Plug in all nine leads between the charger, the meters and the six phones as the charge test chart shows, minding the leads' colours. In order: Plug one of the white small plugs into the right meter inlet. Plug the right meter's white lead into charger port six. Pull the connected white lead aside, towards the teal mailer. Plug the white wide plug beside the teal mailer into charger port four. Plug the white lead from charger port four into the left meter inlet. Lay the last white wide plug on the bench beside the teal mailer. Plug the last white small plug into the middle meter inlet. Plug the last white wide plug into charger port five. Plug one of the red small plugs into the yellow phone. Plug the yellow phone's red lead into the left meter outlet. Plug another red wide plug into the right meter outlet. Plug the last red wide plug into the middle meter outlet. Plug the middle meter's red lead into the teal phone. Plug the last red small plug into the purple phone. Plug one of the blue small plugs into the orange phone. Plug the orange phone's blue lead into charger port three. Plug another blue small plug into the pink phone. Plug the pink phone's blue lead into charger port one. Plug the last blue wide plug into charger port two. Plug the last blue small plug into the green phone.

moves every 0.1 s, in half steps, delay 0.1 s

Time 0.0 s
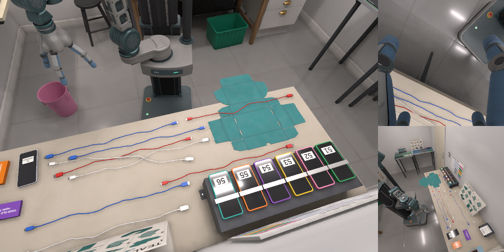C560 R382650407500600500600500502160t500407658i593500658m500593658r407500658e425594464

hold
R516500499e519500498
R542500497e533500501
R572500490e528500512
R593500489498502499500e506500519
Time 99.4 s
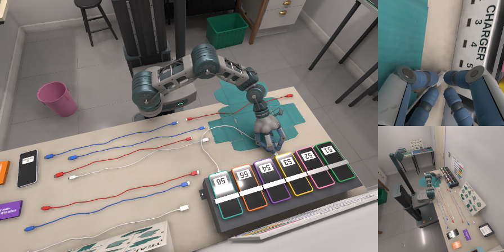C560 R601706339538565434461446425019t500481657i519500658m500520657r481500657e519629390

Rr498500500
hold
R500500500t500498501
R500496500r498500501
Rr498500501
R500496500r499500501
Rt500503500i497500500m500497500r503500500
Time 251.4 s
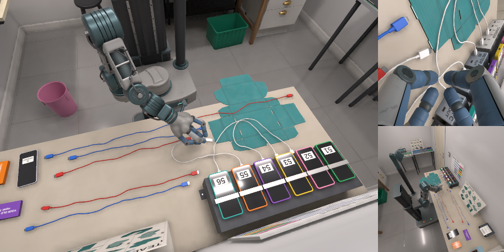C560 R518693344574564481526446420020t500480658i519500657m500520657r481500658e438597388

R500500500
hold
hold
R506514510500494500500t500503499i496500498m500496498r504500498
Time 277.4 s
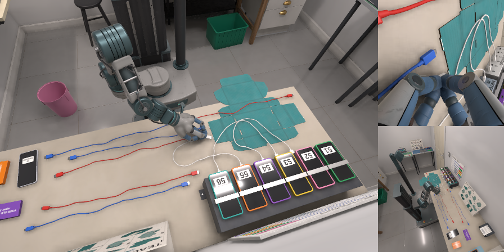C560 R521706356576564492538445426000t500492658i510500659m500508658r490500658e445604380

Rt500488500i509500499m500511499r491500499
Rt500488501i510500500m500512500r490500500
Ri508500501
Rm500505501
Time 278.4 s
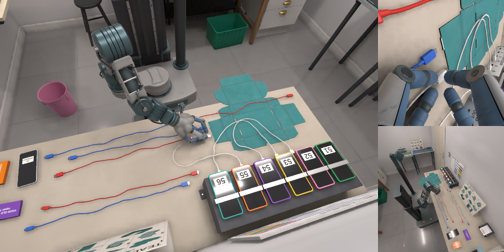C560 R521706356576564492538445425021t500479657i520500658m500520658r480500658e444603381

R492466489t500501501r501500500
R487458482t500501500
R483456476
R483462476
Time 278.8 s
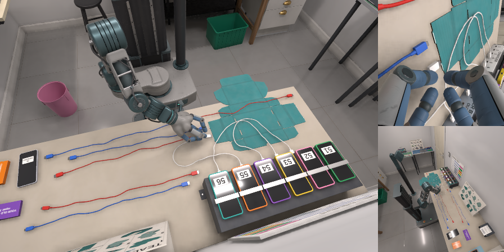C560 R519698352576564492538445425020t500480657i519500658m500519658r480500658e439600385

R490478484
hold
hold
hold
hold
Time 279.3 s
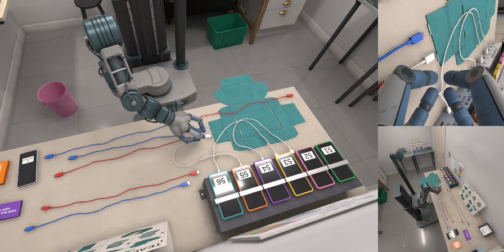C560 R517695350576564492538445426020t500480657i519500658m500519658r480500658e438599386

R500500500501492507500i498500499m500499499r502500499
R498500499500486513500t500506497i490500495m500490495r511500495
R498502499500480518500t500503500i497500500m500497500r503500500
R497504501498476521500t500507497i488500495m500489495r512500495
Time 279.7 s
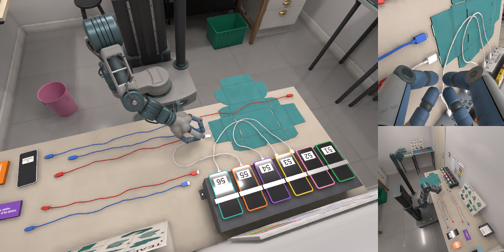C560 R517695351571570499549449429011t500484656i514500655m500514655r486500655e438599386

R497504501499474524500t500513493i479500488m500480488r520500488
R496504498498472526500t500501500i498500499m500498499r503500499
R496504498498472526500t500500501i498500499m500498499r502500499
R496504498499472524500t500495502i504500502m500504502r496500502
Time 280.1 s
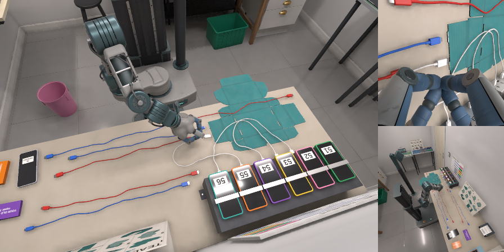C560 R516696351557581511570459442007t500486655i511500655m500512655r489500655e441599382

R497504501499472524500t500497502i506500503m500504503r494500503
R497504501498472526500
R499504502498472526500
R499504502498472526500
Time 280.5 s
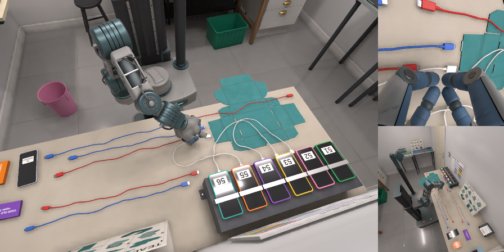C560 R514697351539590520587472458014t500483657i516500657m500516657r484500657e447599378

R497506501498474526500
R497506501498474526500
R499506502499472524500
R499504502499472524500
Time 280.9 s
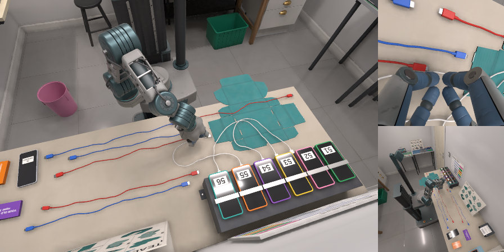C560 R513699352517595524597488477014t500483657i516500658m500516658r484500658e455601374

R497504501498472526500
R497506501496472525500
R499508502496472525500
R498508504498472526500
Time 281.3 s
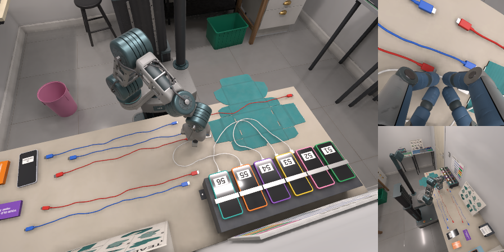C560 R512700352495597524600506497014t500483657i516500658m500516658r484500658e463602371

R498506504498474526500
R497506501497474523500
R494510499497478519500
R490516497497484514500
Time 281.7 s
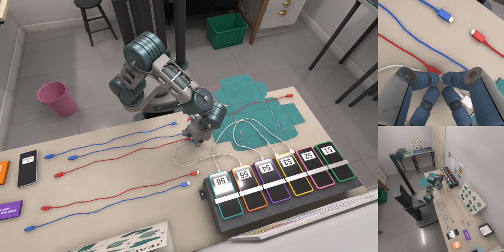C560 R511701352476595520596522515014t500483657i516500658m500516658r484500658e472604370

R487518495498492508500
R489514495e504512502
R491510495499500502500
hold
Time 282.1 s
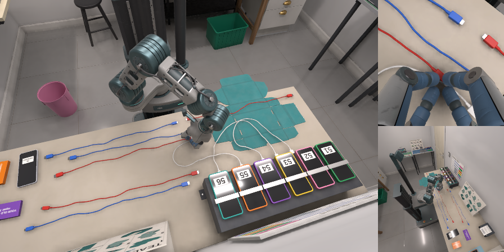C560 R508704351471594519595526518014t500483657i516500658m500516658r484500658e474606370

hold
hold
Rt500505500i495500500m500495500r506500500
hold
Rt500505500i494500500m500494500
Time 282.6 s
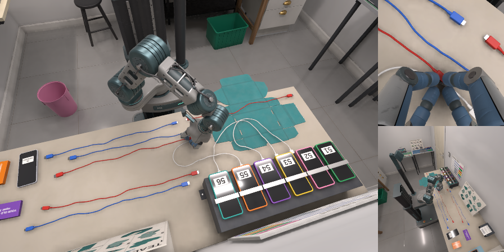C560 R508704351471594519595526518010t500486658i515500658m500514658r486500658e474606370

Rt500505500i494500500m500494500r506500500
Rt500506499i494500499m500494499r507500499
Rt500506499i493500499m500494499
Rt500506497i492500496m500492496r508500496
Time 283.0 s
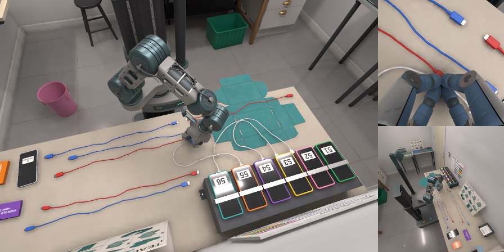C560 R508704351471594519595526518003t500489659i511500659m500511659r489500660e474606370

Rt500506497i491500495m500491495r509500495
Rt500506497i491500495m500490495
Rt500506497i491500496r509500496
Rm500491496
hold
Ri492500496
hold
Rt500505498m500492496r508500496
Rt500505498
Rt500505497
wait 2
R498492499501504494500t500503497i494500496m500494496r506500496
R498486499503510486500t500498498i501500497m500500497r499500497
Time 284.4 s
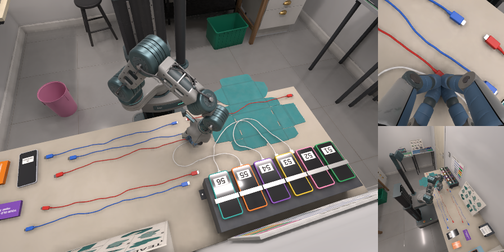C560 R508704351472594519595524517003t500489658i511500659m500511659r489500659e473606370

R496478498504518479500t500492499i508500498m500508498r492500498
R496474498505522476500t500490500i510500499m500510499r490500499
R499476497506524474500i508500500m500508500r492500500
R504482497506524474500t500497500
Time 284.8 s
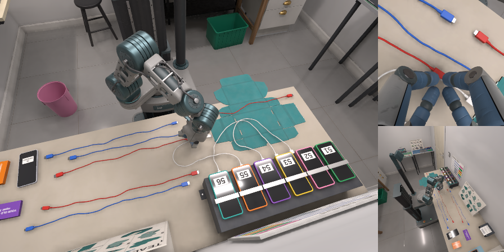C560 R508699351491597524600508504020t500480657i519500657m500519657r481500657e463603371

R508488497506526474500i501500500m500501500r499500500
R511494496507526472500
R511496496507524472500
R513496496505524471500t500501500i499500500m500499500r501500500
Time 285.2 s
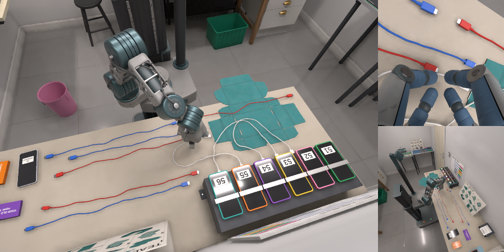C560 R511698350514595528598490486022t500479657i521500657m500520657r480500658e455602371

R513496496505526471500
R513496497507526472500
R513498497507524472500
R513498497505524471500
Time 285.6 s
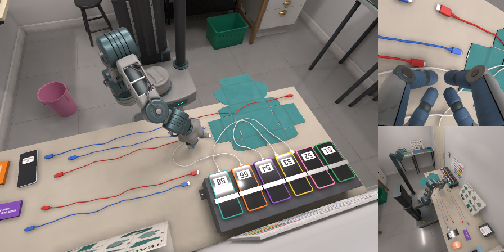C560 R515697349537589527591472468020t500480657i520500657m500519657r480500658e449601372

R511498496505524471500
R513498497505524473500
R513498497505526473500
R513498497505524473500
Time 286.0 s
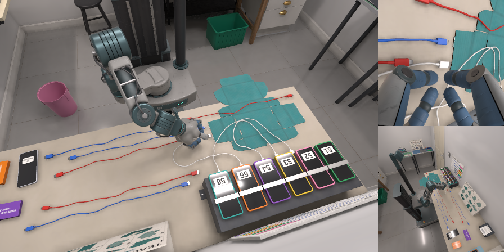C560 R518696349558579522577457452020t500480657i520500657m500519657r480500658e445602374

R511498496505524473500
R513498497505522476500
R511498501504518479500
R506500501503514486500
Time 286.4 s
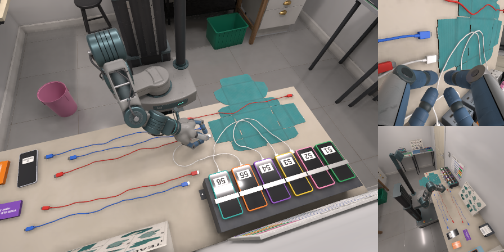C560 R521695348573567514560447439020t500480657i520500657m500519657r480500658e442603374

R503500499502508492500
hold
R500500500
hold
hold
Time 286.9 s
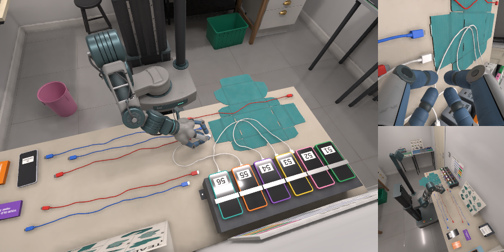C560 R521695348576564512556446437020t500480657i520500657m500519657r480500658e442603374

R500518518t500502499i496500498m500496498r504500498
R501534534500502500500t500510495i483500491m500483491r517500491
R502542537t500503499i494500498m500494498r506500498e511514501
R503542526500502500500t500511495i483500491m500483491r517500491e513516496
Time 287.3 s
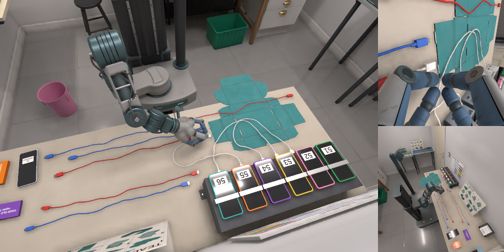C560 R522701353576564511555446437006t500486654i511500653m500511654r489500654e443604374

R504534513t500517490i475500483m500474482r526500482e513514488
R504522506t500499501i500500501m500499500r501500500e510510489
R504512502t500495503i504500503m500503502r496500503
R500506500t500494503i507500503m500505502r494500503
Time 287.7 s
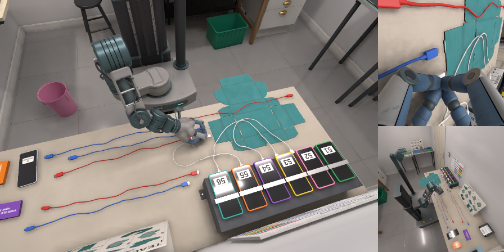C560 R522706355576564511555446436007t500486655i511500655m500512655r489500655e445607372

Rt500498501i502500501m500501501r498500501
Rt500501499i499500499m500499499r501500499
Rt500508496i488500494m500489494r512500494
Rt500502501i499500502m500499502r501500502
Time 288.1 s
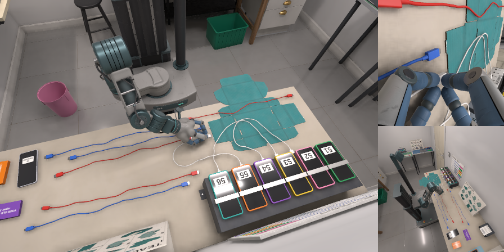C560 R522706355576564511555446436007t500486655i512500654m500512655r489500655e445607371

hold
Rt500500503i501500503m500500503r500500503
Rt500503501i497500501m500496501r503500501
Rt500505500i495500500m500495500r505500500
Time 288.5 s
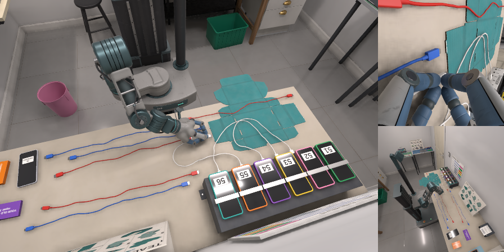C560 R522706355576564511555446436007t500487658i512500658m500513658r488500658e445607371

Rt500506500i494500500m500494500r506500500
Rt500506499i494500499m500493499r506500499
Rt500508496i488500494m500487494r512500494
Rt500519489i472500482m500471481r528500482
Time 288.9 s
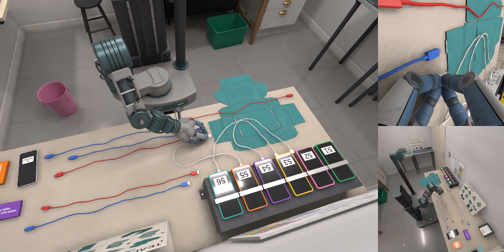C560 R522706355576564511555446436002t500490659i511500659m500511660r490500659e445607372

Rt500521487i469500479m500468478r531500479
Rt500516491i476500485m500475484r524500485
Ri475500485m500474484r525500484
Rt500517490i474500484m500473483r526500483
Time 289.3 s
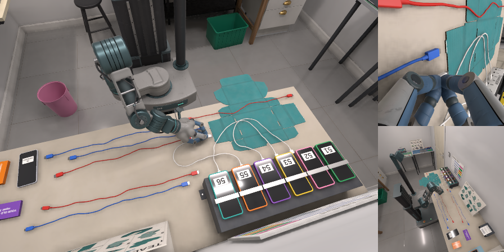C560 R522706355576564511555446436000t500491658i510500659m500510659r491500659e445607371

Ri474500483m500473482r527500483
Rt500518489i473500482m500472481r528500482
Ri472500481m500471481r529500481
Rt500519489i471500481m500470480r529500480
Rt500519488i471500480m500470479r530500479
Rt500520487i470500479m500469478r531500478
Ri469500478m500468478
Rt500521487i468500478m500467477r532500477
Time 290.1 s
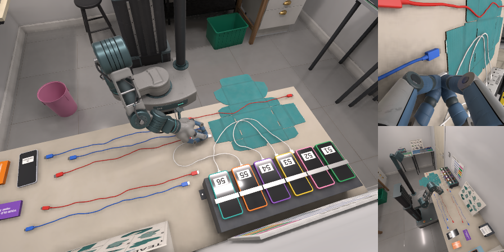C560 R522706355576564511555446436000t500491658i509500659m500510659r491500659e445607371

Ri468500477m500467476r533500476
Rt500522486i467500476m500466475r534500475
Rm500465475
Rt500523485i466500475m500465474r535500474
Rt500524484i465500473m500464472r536500472
Ri464500473m500463472r537500472
Rt500525484i464500472m500463471r537500471
Rt500525483i463500471m500462470r538500470
Rm500461470
Rt500526483i462500470m500461469r539500469
Rt500526482i461500469m500460468r540500468
Rt500527481i461500468m500460467r540500467
Ri460500467m500459466r541500466
Rt500528480i460500466
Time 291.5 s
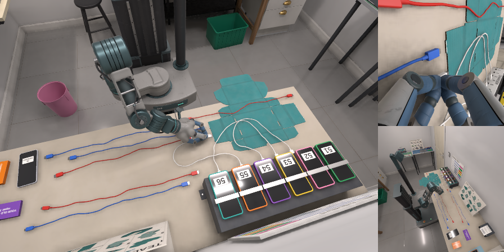C560 R522706355576564511555446436000t500491658i509500658m500509659r491500659e445607371

Ri458500465m500457464r543500464
R500498500t500529479i458500464m500457463r543500463
R500494500i457500463m500456462r544500462
R500490500
R498484499
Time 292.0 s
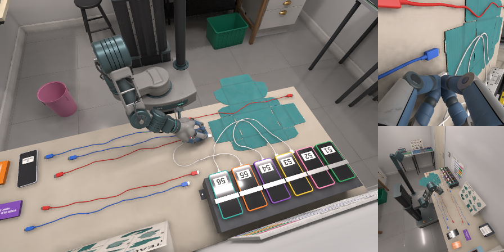C560 R522705355576564511555446436000t500491658i509500658m500509659r491500659e445606372

R496476496
R491468491
R488466485
R488474487
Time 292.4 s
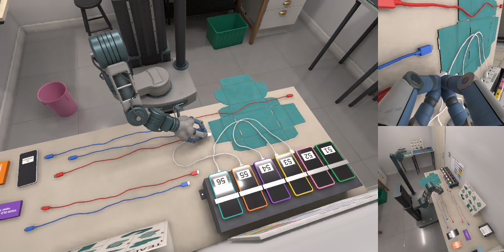C560 R521699353576564510555446436000t500491658i509500658m500509659r491500659e442604375

R495486493
hold
hold
hold
R526496506500502500500
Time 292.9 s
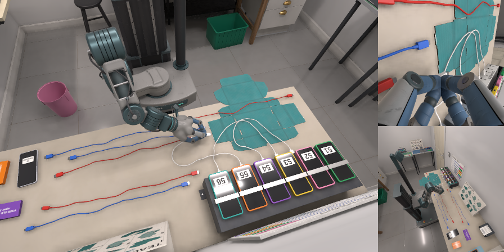C560 R520698352576564511555446436000t500491658i509500658m500509659r491500659e441603376

R554490514500506500500
R576488518500512500500
R584488520500518500500
R590490521498520499500
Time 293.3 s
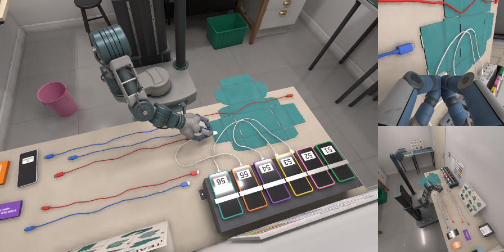C560 R532696355576564506551446433000t500491658i509500658m500509659r491500659e448601379

R593492520498524499500
R588496516500526500500
R583498513500530500500e548504529
R573498510498530499500
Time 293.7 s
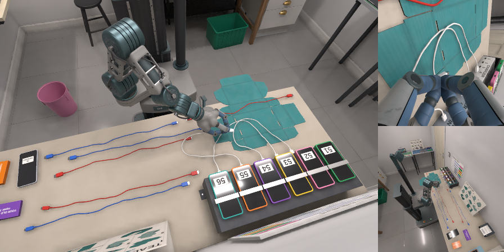C560 R550695358576565494539447425000t500491658i509500658m500509659r491500659e458601383

R564498510498532499500
R561500504498532499500
R559500503500532500500e554508518
R555498503500530500500e556508513
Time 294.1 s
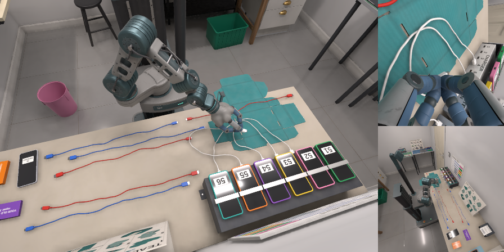C560 R564695359573564477522446419000t500491658i509500658m500509659r491500659e468603388

R553500502498530499500e563510514
R552498499498532499500e566516515
R550498498497532501500e569516515
R550500494499532502500e572518512
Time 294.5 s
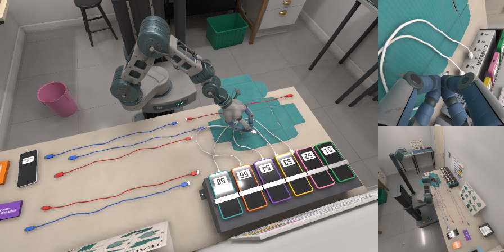C560 R575694359567564462504446416000t500491658i509500658m500509659r491500659e481605390

R549500491500532500500e574522513
R548500489498532499500e573526515
R548500489498530499500
R549502487498530499500
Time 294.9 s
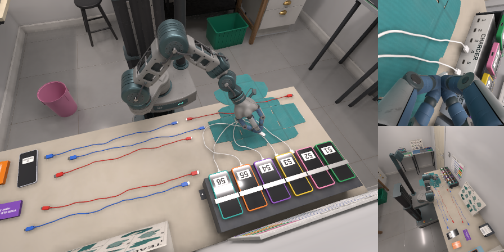C560 R585694357556564448485446417000t500491658i509500658m500509659r491500659e496610393

R547504481500530500500
R544508480500530500500
R543510477498530499500
R543514477498530499500
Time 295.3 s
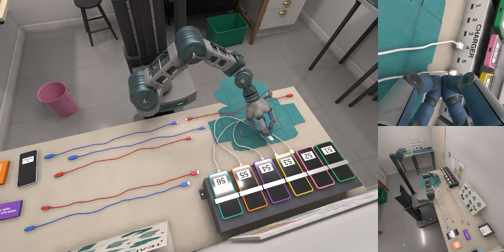C560 R594696353544565438468447422000t500491658i509500658m500509659r491500659e511618395

R542516474500530500500
R540516473500530500500
R538516474498528499500
R531514478498524499500
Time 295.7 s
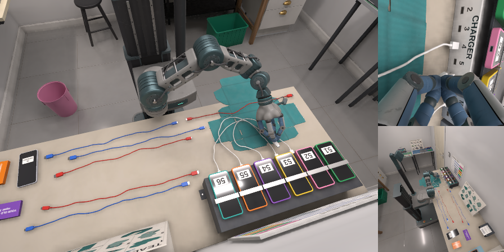C560 R603699347529565430452447431000t500491658i509500658m500509659r491500659e528627396

R523510480498518499500
R513504488500510500500
hold
R500500500498500499500
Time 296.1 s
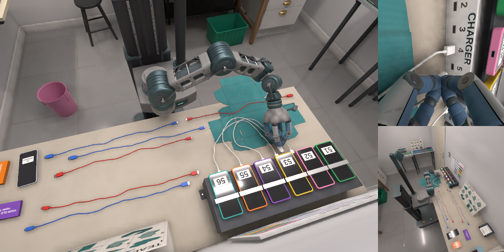C560 R607701344521565427444446437000t500491658i509500658m500509659r491500659e535631396

hold
hold
hold
R505502494
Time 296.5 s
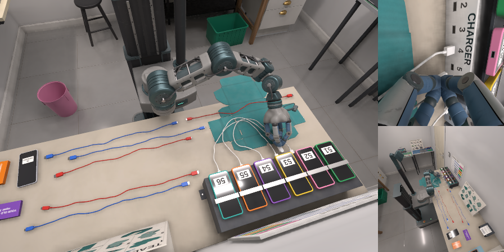C560 R607701344521564426444446437000t500491658i509500658m500509659r491500659e535631397

R511504488500502500500
R512506486
R509506487
R505502489500500500500
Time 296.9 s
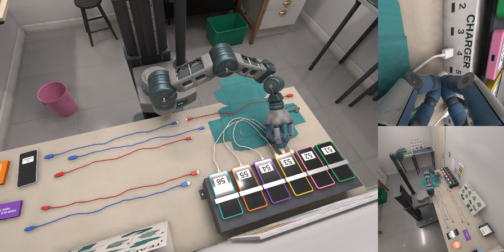C560 R609702341520564426444446438000t500491658i509500658m500509659r491500659e537633396

R504500488
R502500492
R502500492
R502500492
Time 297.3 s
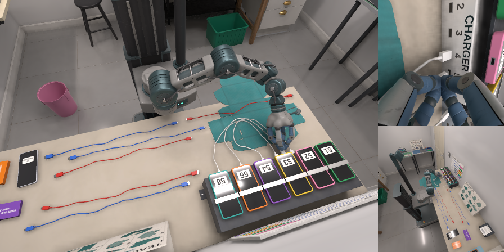C560 R609702340520564426444446438000t500491658i509500658m500509659r491500659e538633395

R501500494
R501498494
R502498492
R503500490
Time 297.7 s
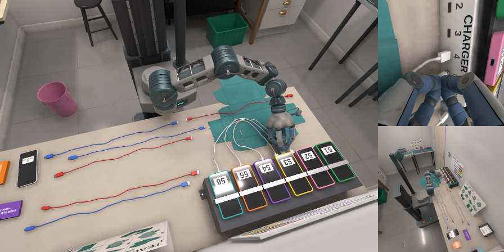C560 R610702338520564426444446438000t500491658i509500658m500509659r491500659e538634394

R503500490
hold
hold
hold
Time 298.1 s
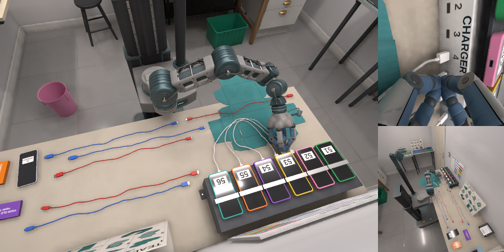C560 R610702338520564426444446437000t500491658i509500658m500509659r491500659e538634394

R502500487
R504500484
R505500482
R504500479
R505502476
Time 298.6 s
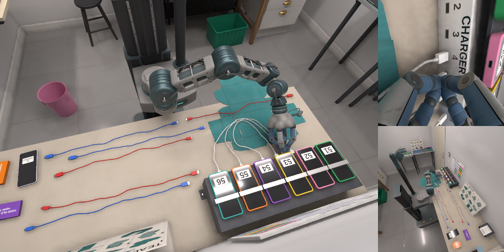C560 R610702338520565426444446437000t500491658i509500658m500509659r491500659e539634393

R506502474
Ri458500464m500457463r543500463
Rt500525483i462500470m500461469r539500469
Rt500522486i467500476m500466475r534500475
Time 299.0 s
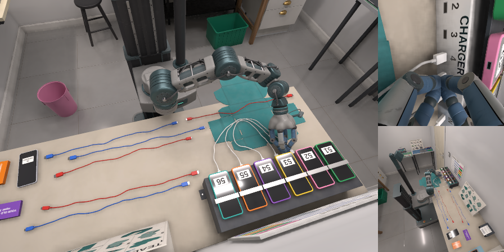C560 R611702336520565427444446437000t500491658i509500658m500509659r491500659e539634393

Rt500518489i472500481m500471480r529500480
R503502481t500515492i477500486m500476485r524500485
Rt500511494i483500490m500482489r518500489
R501502489t500507497i489500494m500488494r513500494
R502502496i489500494m500488494r512500494
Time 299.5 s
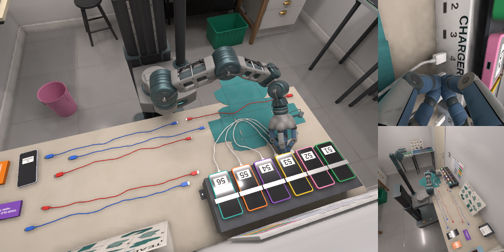C560 R611702336520565427444446437001t500490658i510500659m500510659r490500659e539634393

R500502500t500503497i494500495m500493495r507500495
R501502503t500496498i502500497m500502497r498500497
Rt500491499i508500498m500508498r492500498
R500500504i508500499m500508499r492500499
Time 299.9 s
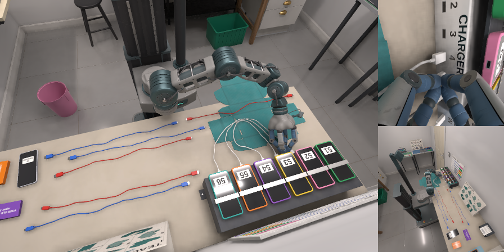C560 R611702336520564426443446438008t500486657i513500657m500513658r487500658e539634393

R500494509
R498488513
R494480517
R484472519500496500500r499500500
